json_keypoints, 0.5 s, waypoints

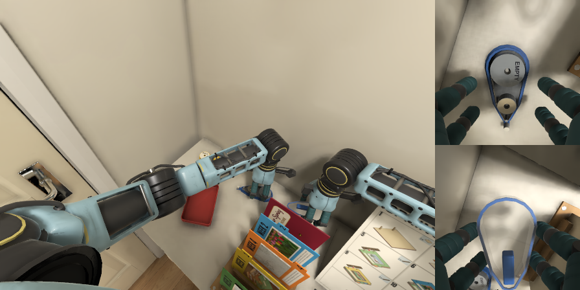R 466 -136 85, 0 1 -100, -99 -11 0, 53, tips 19 -35 130, 19 34 132, -19 29 131, -19 -28 131. L 511 24 46, 0 0 -100, -99 -13 0, 63, tips 19 39 131, 19 -40 131, -19 -40 131, -19 40 131. Base. Camera 127 27 676, 61 24 -75, 36 -93 0
{"right": {"points": [466.0, -137.0, 205.2, 501.8, -132.3, 85.1, 429.6, -140.4, 85.2], "thumb": [18.6, -34.8, 130.4], "index": [18.6, 34.1, 131.6], "middle": [-18.6, 28.9, 131.0], "ring": [-18.6, -28.2, 130.9]}, "left": {"points": [511.2, 23.6, 165.6, 470.4, 18.5, 45.5, 552.6, 28.9, 45.7], "thumb": [18.6, 39.4, 131.1], "index": [18.6, -39.7, 130.7], "middle": [-18.6, -39.8, 131.2], "ring": [-18.6, 39.7, 130.7]}, "base": [0.0, 0.0, 0.000]}

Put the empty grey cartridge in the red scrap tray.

{"right": {"points": [466.0, -136.9, 205.2, 494.6, -133.0, 85.2, 436.9, -139.5, 85.3], "thumb": [18.6, -10.3, 125.0], "index": [18.6, -1.6, 119.7], "middle": [-18.6, -5.0, 117.2], "ring": [-18.6, 6.6, 116.3]}, "left": {"points": [512.1, 24.9, 142.8, 480.4, 21.0, 22.8, 544.3, 29.0, 22.9], "thumb": [18.6, 29.4, 131.2], "index": [18.6, -30.2, 130.7], "middle": [-18.6, -30.3, 131.2], "ring": [-18.6, 30.2, 130.7]}, "base": [0.2, 0.0, 0.000]}
